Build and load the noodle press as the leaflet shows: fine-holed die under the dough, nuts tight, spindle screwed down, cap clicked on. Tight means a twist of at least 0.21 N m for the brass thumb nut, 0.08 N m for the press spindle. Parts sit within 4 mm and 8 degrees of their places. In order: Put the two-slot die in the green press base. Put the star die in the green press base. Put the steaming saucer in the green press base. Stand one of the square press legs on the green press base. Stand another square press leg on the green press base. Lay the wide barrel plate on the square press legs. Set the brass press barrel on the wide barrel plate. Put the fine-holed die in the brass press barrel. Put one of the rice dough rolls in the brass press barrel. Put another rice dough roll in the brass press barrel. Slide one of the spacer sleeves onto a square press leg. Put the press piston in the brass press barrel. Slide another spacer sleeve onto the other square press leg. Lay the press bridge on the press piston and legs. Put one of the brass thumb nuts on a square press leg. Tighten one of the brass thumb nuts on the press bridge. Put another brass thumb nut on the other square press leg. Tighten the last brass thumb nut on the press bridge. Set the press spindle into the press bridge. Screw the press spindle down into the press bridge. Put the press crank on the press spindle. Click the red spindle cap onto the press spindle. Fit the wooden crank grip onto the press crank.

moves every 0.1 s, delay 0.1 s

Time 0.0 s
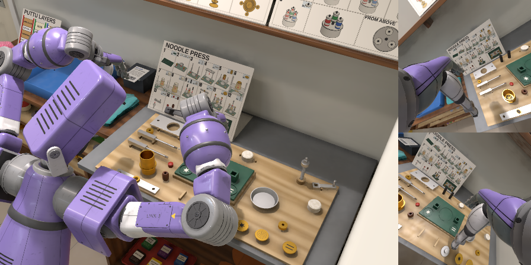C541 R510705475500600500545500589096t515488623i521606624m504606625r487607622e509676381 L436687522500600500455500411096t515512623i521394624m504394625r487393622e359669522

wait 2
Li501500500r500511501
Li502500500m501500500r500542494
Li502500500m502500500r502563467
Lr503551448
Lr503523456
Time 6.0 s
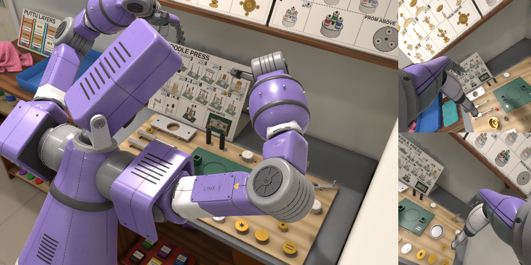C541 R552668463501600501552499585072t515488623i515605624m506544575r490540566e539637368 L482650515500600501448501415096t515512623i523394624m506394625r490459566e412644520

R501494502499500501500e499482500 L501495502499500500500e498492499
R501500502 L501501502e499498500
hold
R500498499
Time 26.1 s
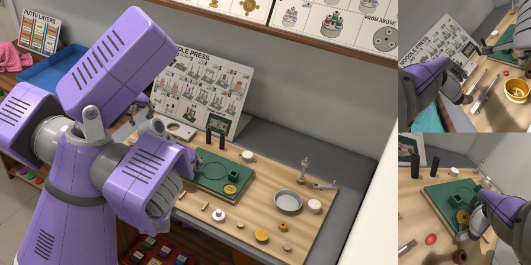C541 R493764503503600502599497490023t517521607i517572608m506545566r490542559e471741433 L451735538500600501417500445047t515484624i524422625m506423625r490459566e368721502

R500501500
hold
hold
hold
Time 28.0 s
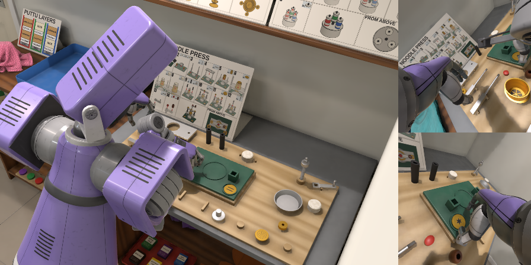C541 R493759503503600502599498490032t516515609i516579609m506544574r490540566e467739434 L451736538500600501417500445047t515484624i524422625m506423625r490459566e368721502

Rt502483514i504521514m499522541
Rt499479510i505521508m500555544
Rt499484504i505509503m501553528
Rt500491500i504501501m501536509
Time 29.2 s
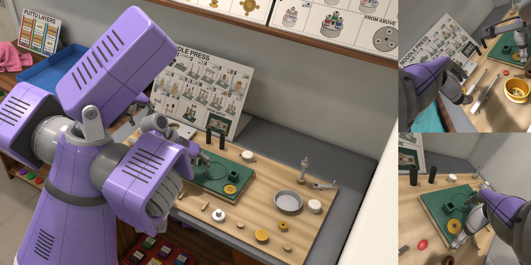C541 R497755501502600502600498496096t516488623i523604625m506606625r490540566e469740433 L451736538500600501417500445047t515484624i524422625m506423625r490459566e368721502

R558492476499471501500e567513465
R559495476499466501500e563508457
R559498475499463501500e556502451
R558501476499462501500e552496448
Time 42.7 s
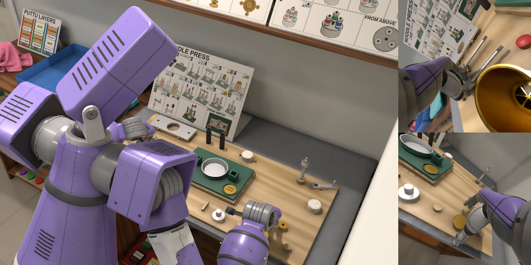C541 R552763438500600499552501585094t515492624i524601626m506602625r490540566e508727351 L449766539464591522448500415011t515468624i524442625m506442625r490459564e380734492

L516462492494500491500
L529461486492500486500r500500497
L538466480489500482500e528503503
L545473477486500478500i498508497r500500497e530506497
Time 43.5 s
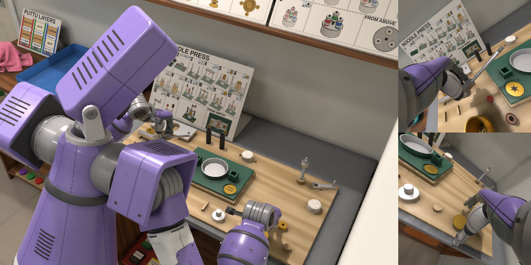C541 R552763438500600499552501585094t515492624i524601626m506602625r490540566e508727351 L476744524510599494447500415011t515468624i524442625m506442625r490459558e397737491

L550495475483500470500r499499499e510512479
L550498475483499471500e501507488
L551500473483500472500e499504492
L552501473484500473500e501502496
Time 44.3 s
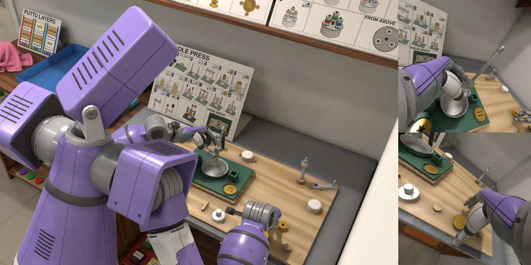C541 R552763438500600499552501585094t515492624i524601626m506602625r490540566e508727351 L521741501571554456448499415011t515468624i524442625m506442625r489458556e405742482

L526504486496500493500
R500500500 L513502492
L504501497500500499500
L500500500
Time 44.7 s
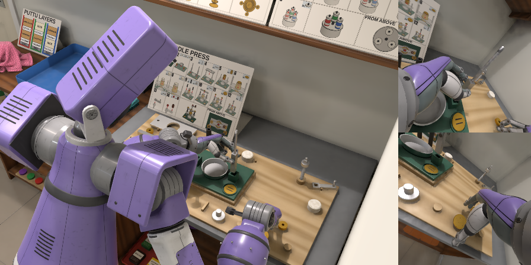C541 R552763438500600499552501585094t515492624i524601626m506602625r490540566e508727351 L533741494577542453448500415011t515468624i524442625m506442625r489458556e412742479

hold
Rt500502500i500500499m500497500
Rt500508500i500495500m500492500 L500500500500499501500
Rt500512500i500492499m500488500 L501501500
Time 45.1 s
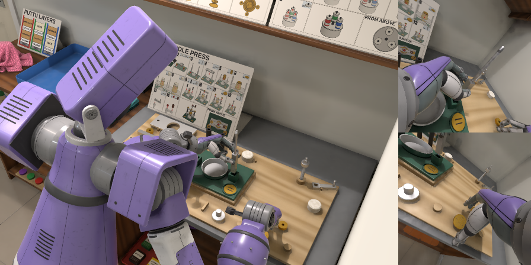C541 R552763438500600499552501585091t515494625i524599626m506600625r490540566e508727351 L533741494577542453448500415011t515468624i524442625m506442625r489458556e412742479

Rt500511500m500488500 L501503500499499501500t503484495r500499499
Rt500504500i500497498m500495500 L500505501
Rt500504500i500494499m500496500 L500505500
Ri500495500 L500505500
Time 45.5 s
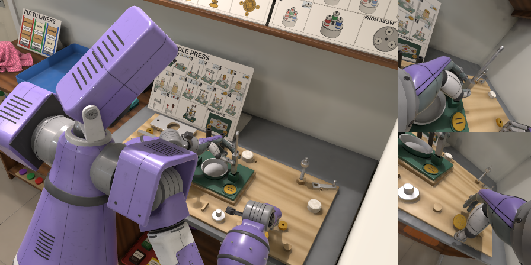C541 R552763438500600499552501585070t515505625i523592625m506588625r490540566e508727351 L533743495577543453449499414011t515468624i524442625m506442625r489457556e413742478

Ri500495500 L500505500
Rt500503500i500499500m500497500 L499505500
Rt500501500i500499500m500499500 L499505500
Rt500504500i500498500m500498500 L500505500
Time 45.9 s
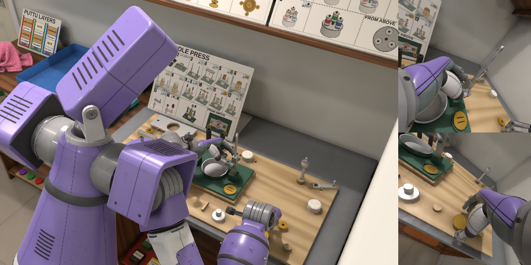C541 R552763438500600499552501585063t515508625i523586625m506585625r490540566e508727351 L533745495577543453449499414011t515468624i524442625m506442625r489457555e412742477

Rt499500500i500499500m500501500 L500505500
Rt500499500 L500504500
Rt500498500i500501500 L500504500
L500505500
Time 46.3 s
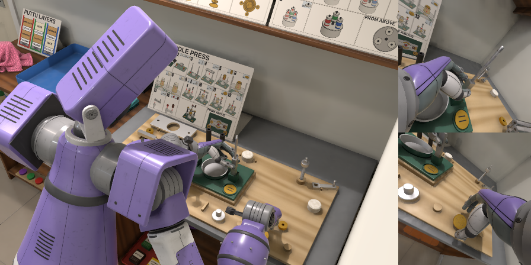C541 R552763438500600499552501585062t515509625i523585625m506586625r490540566e508727351 L533747495577543453449499414011t515468624i524442625m506442625r489457555e412743477

L500505500
L500505500
L499505500
L499505500
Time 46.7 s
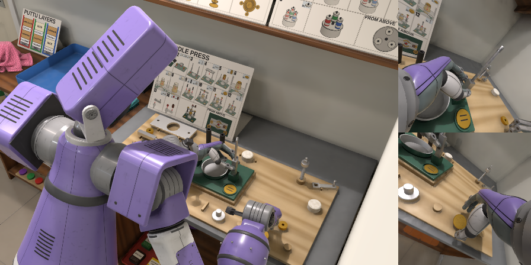C541 R552763438500600499552501585063t515508625i523586625m506586625r490540566e508727351 L533749495577543453449499414011t515468624i524442625m506442625r489457555e412743477

L500503500
L500502500
hold
hold
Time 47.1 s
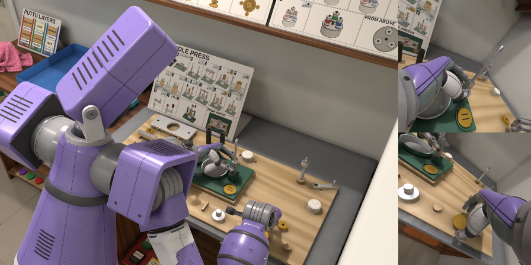C541 R552763438500600499552501585063t515508625i523586625m506586625r490540566e508727351 L533751495577543453449499414011t515468624i524442625m506442625r489457555e412743477

hold
L500500500501500500500t501492498i499504499m500504499
Lt500501500i500501500m500501500
Li500499500m500499500
Lt500501500i500498500m500498500
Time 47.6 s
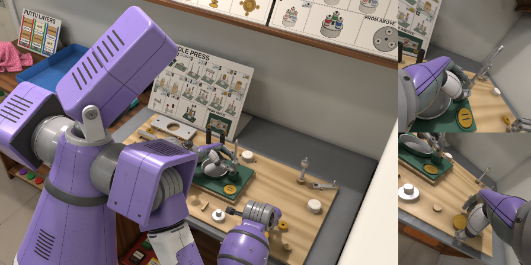C541 R552763438500600499552501585063t515508625i523586625m506586625r490540566e508727351 L533751495577543454449500414013t515470624i524442625m506442626r489457555e412743476

L498499501t500501500i500497500m500497500
L496498502t500502500i500497500m500497500
L493497504t500508500i500490500m500490500r500502504
L491496506t500513500i500485500m500485500r501503506
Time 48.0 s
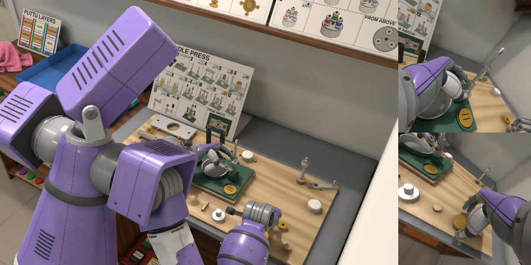C541 R552763438500600499552501585063t515508625i523586625m506586625r490540566e508727351 L532750495577543454449500414019t515472624i524438625m506438626r489457556e411743477

L485497510501500503500t500512500i500486500m500486500r501502507
L478500516503500506500t500506500r500501506
L467502525507500512500t500502500r500500504e476492523
L457503532511500519500r500500503e472486531
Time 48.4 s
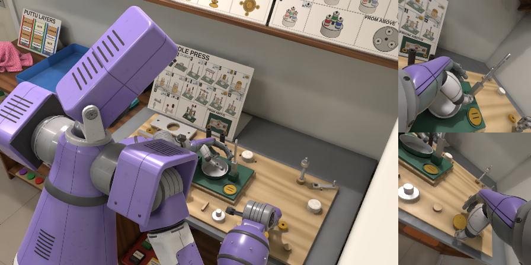C541 R552763438500600499552501585063t515508625i523586625m506586625r490540566e508727351 L524750500575549455449499414046t515484624i524423625m507423626r490460564e406742480

L452503536514501525500
L450503537517501529500
L451504536519501532500
L451504537521501535500
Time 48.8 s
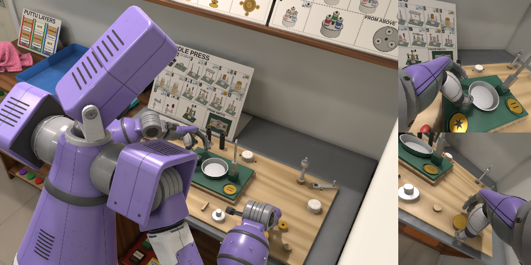C541 R552763438500600499552501585063t515508625i523586625m506586625r490540566e508727351 L504753516551581470449500414047t515484624i524423625m507422626r490460566e396735493

L452505536521501536500
L452505536521501536500e499475526
L451506537520500535500e497477523
L451507537519500532500
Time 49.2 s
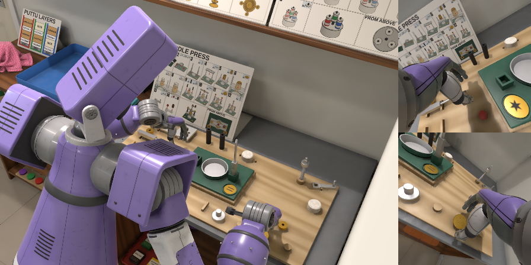C541 R552763438500600499552501585063t515508625i523586625m506586625r490540566e508727351 L482755532505600498448500414047t515484624i524423625m507422626r490459566e393726505

L452508536516501528500
L454507534513501523500
L463507527509500516500
L475504518505500509500
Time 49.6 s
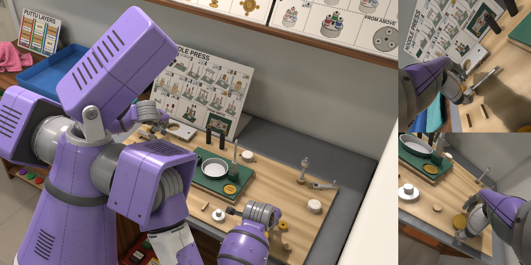C541 R552763438500600499552501585063t515508625i523586625m506586625r490540566e508727351 L461758548469593519448500415047t515484624i524423625m507422626r490459566e389719510

L487502510503500504500
hold
hold
L500500500
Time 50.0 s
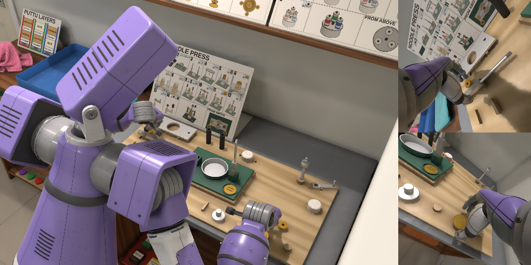C541 R552763438500600499552501585063t515508625i523586625m506586625r490540566e508727351 L456759551464591522448500415047t515484624i524423625m507422626r490459566e385718510

L500501500t500497500i500503500m500504500
L500504500500501501500t500495500i500505500m500506500
L501508500t500495500i500505500m500506500
L501513500t500495500i500505500m500506500e501501499
L501516500t500496500i500505500m500506500
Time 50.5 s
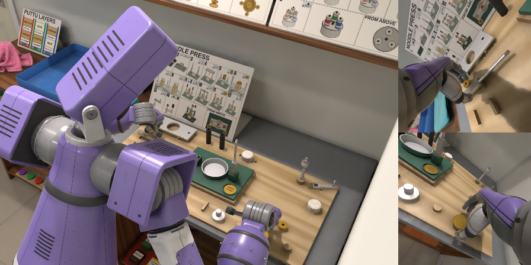C541 R552763438500600499552501585063t515508625i523586625m506586625r490540566e508727351 L456761552464590522447500415037t515480624i524428625m506429626r490459566e386718510

L500514500t500496500i500505500m500506500
L500511499t500496500i500505500m500506500
Lt500495500i500505500m500506500
L500502500t500495500i500505500m500506500
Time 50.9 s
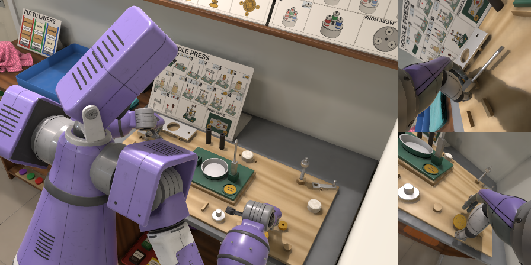C541 R552763438500600499552501585063t515508625i523586625m506586625r490540566e508727351 L456767551464590522447500415025t515475625i524434625m506436626r490459566e386719509

Lt500495500i500505500m500506500
Lt500495500i500505500m500506500
Lt500495500i500505500m500501499
Lt499500500i500506500
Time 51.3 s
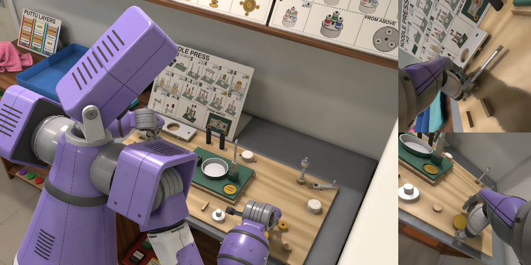C541 R552763438500600499552501585063t515508625i523586625m506586625r490540566e508727351 L456767552464590523447500415014t515470625i524440626m507442627r490459566e386720509

L500500500t500498500i500502500m500502499
Lt500492497i499503498m499507498r500500499
Lt501485495i498505497m499508497r500500497
L500499500499500500500t502481494i498507497m499509496
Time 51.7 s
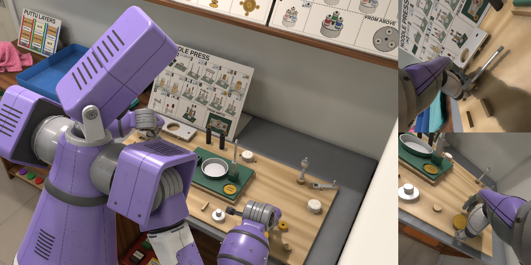C541 R552763438500600499552501585063t515508625i523586625m506586625r490540566e508727351 L456767552464590522447500415012t515469625i524442625m506442626r490459565e386720509

L500493500r500500497
L502485499499500498500t501483495r500500497
L509475493495500491500i499508497m500509496
L517468486490500484500r500500497
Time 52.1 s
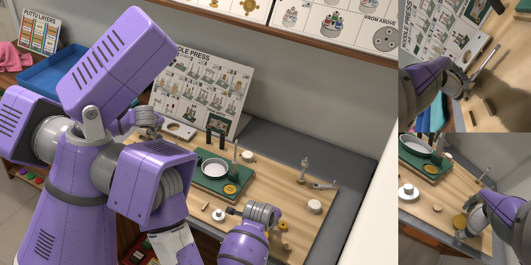C541 R552763438500600499552501585063t515508625i523586625m506586625r490540566e508727351 L457763551466592521447500415011t516468624i523441625m506443626r490459561e386719510

L524468479486500476500
L528475475482500471500r500499497e489502496
L529481474480500468500e486505492
L528484476479500467500e485509488
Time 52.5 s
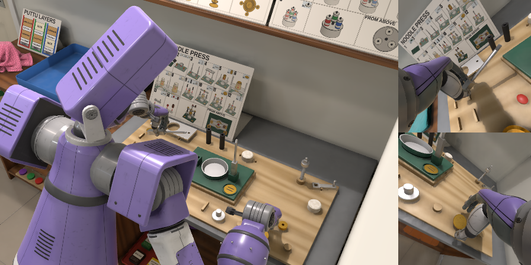C541 R552763438500600499552501585063t515508625i523586625m506586625r490540566e508727351 L469752541500600499447499415011t516468624i524442625m507443626r490459558e382718509

L527488477480499467500r500499498e485514484
L528490476480499466500
L529492475480500467500
L531493473480500466500
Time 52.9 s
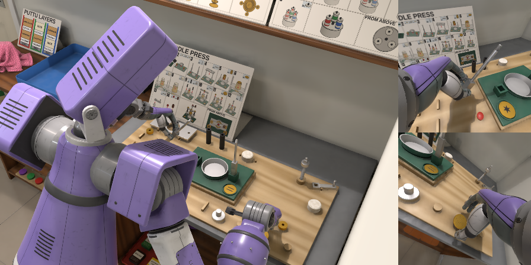C541 R552763438500600499552501585063t515508625i523586625m506586625r490540566e508727351 L482746530545585472447500415011t515468624i524442625m507443626r490458556e377724503

L533494471481499469500
L534494470483499472500
L529495476488499480500
L521498483493499488500
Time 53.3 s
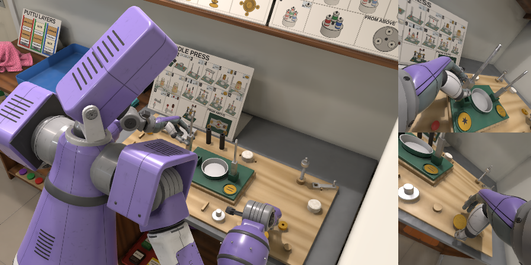C541 R552763438500600499552501585063t515508625i523586625m506586625r490540566e508727351 L496742517574549454447499415011t515468624i524442625m507442626r490458556e379733493

L511498491497500495500
hold
hold
hold
L500500500502500500500
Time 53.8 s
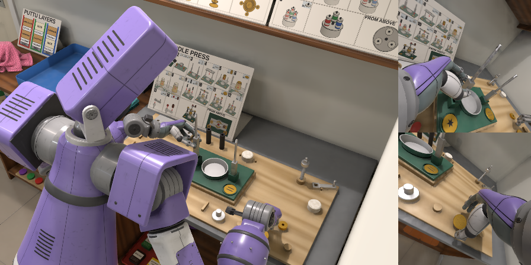C541 R552763438500600499552501585063t515508625i523586625m506586625r490540566e508727351 L501741514577542452447499415011t515468624i524442625m507442626r490458556e382737489

L501501500504500501500
L501502500504500501500
L501503500502500501500
L500505500
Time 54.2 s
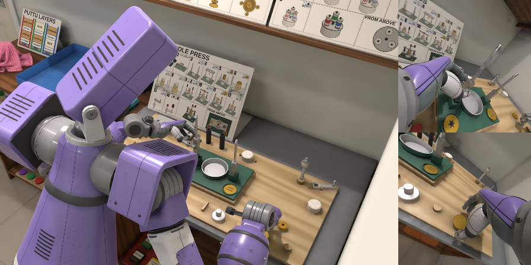C541 R552763438500600499552501585063t515508625i523586625m506586625r490540566e508727351 L501742514576545454447502415011t515468624i524442625m507442626r490458556e382737489

L500505499i499506498m499510495r500499500
L500505499
L500505500
L500505500
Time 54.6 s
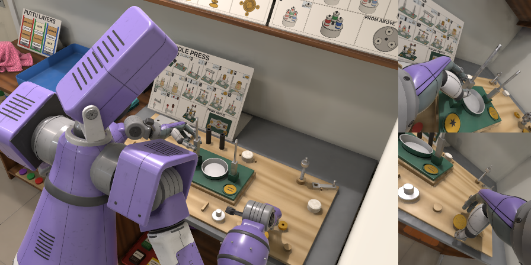C541 R552763438500600499552501585063t515508625i523586625m506586625r490540566e508727351 L501744514576546454447503415011t515468624i524442625m507443625r490457556e383737488

L500505500
L500505500
L499505500
L499505500
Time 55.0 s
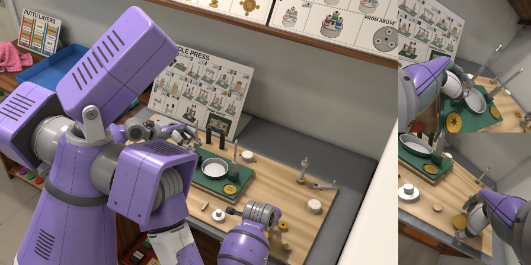C541 R552763438500600499552501585063t515508625i523586625m506586625r490540566e508727351 L501746514576546454447503415011t515468624i524442625m507443626r490457556e382737488

L500505500
L500505500
L500505500
L499505500
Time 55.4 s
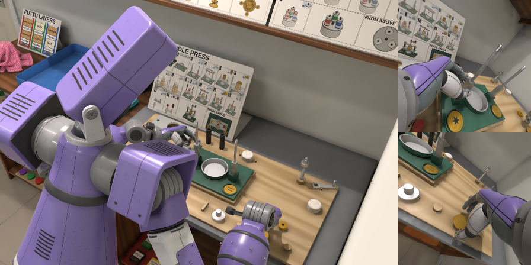C541 R552763438500600499552501585063t515508625i523586625m506586625r490540566e508727351 L501748514576546454447503415011t515468624i524442625m507443626r490457556e382738487

L500505500
L500504500
L500503500
hold
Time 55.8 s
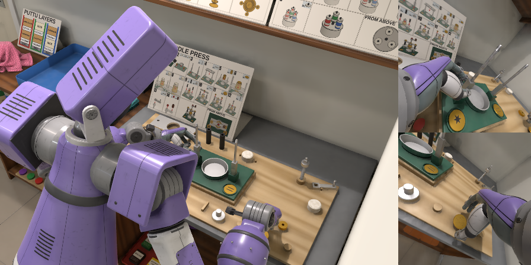C541 R552763438500600499552501585063t515508625i523586625m506586625r490540566e508727351 L501750514576546454447503415011t515468624i524442625m507443626r490457556e382738487

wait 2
Lt501492498i499503499m499506498
Lt499500500i500501500m500501500
Lt500501500i500499500m500499500
Lt500501500i500498500m500498500
L498500500t500502500i500498500m500498500
L497499501t500502500i500497500m500497500
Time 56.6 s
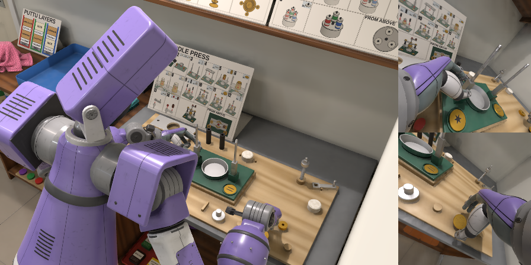C541 R552763438500600499552501585063t515508625i523586625m506586625r490540566e508727351 L501751514576546454447503415015t515470625i524440625m506440626r490457556e382738487

L494496504t500507499i500492500m500490499r500502504
L491495506t500512499i500487500m500485499r500501505
L490498513502500503500t500516500i500483500m500482500r500501505
L490503521504500507500t500517500i500482500m500483500r500501505
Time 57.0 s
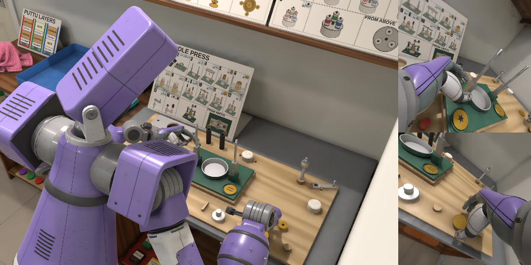C541 R552763438500600499552501585063t515508625i523586625m506586625r490540566e508727351 L498750516576546454447503415036t515479624i524429625m506428625r490458560e380736488

L488507534509500514500t500517500i500482500m500483500r500501505
L484509544513500522500t500518500i500483500m500483500r500501504
L483509548516500528500t501513500i500488500m500485500
L483509549518499532500t500508500i500491500
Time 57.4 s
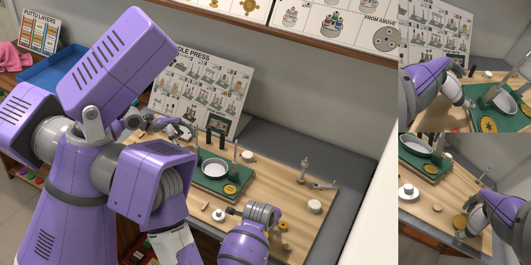C541 R552763438500600499552501585063t515508625i523586625m506586625r490540566e508727351 L492753531562569463447502415081t515502625i524406626m507406626r490459565e380731496

L484510548519499533500t500503500e522476529
L484510548520499533500t500501500e526476527
L483510549518499531500
L484511546515499527500
